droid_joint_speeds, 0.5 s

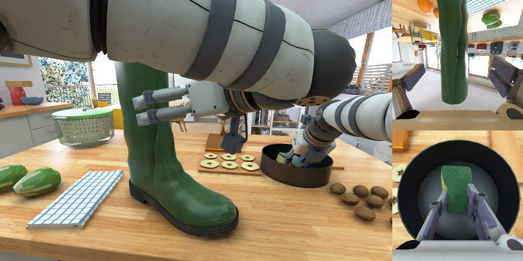R joints 143 -3 -10 41 15 -39 173, 727 -223 942, 66 0 -75, 0 -100 0, 35. L joints 166 -8 59 77 -96 -111 110, 492 107 1138, 57 78 -26, -81 59 0, 120. Torso joints 381. Camera 156 13 1189, 96 13 -26, 14 -99 0

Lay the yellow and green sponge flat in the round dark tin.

[-0.02, 0.00, -0.01, -0.03, 0.00, -0.03, 0.00, 0.37, 0.00, 0.00, 0.00, 0.00, 0.00, 0.00, 0.00, 0.00, 0.000]
